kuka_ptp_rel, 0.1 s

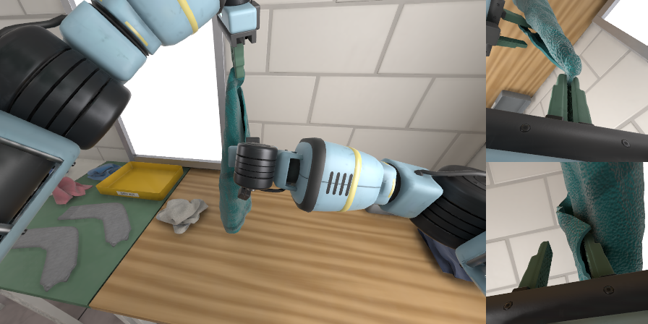R joints 112 10 -85 100 -153 86 83, 594 49 1171, 92 12 -38, -13 99 0, 41. L joints 137 2 -59 44 67 -112 153, 600 84 1382, 44 1 -90, 81 42 40, 3. Torso joints 462. Base. Head 8 32. Camera 167 13 1402, 84 12 -53, 14 -99 0

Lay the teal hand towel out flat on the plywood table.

R: PTP_REL {A1 0.00, A2 -0.20, A3 0.00, A4 -0.15, A5 -0.02, A6 0.05, A7 0.02}
R: GRIP(27.0)
L: GRIP(0.0)
